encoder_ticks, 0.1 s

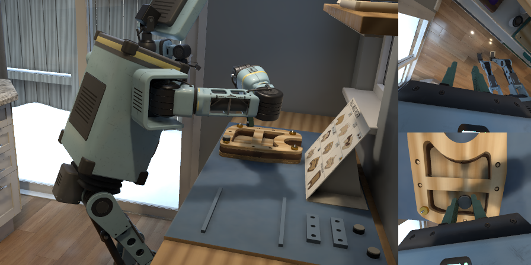R joints 109 28 -81 104 -105 101 101, 506 -117 136, 22 -13 -97, -46 -89 1, 31. L joints 123 68 -93 121 98 -95 -149, 407 324 155, 0 1 -100, -37 -93 -1, 35. Torso joints 449. Base. Camera -507 -1392 638, 49 81 -33, 86 -50 5
3288,2361,1122,3229,857,3203,3194,31,3453,2822,987,3424,3159,970,355,35,449,0,0,2048

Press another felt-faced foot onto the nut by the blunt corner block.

3297,2237,1110,3109,843,3189,3184,0,3452,2823,986,3424,3159,971,354,35,449,0,0,2048
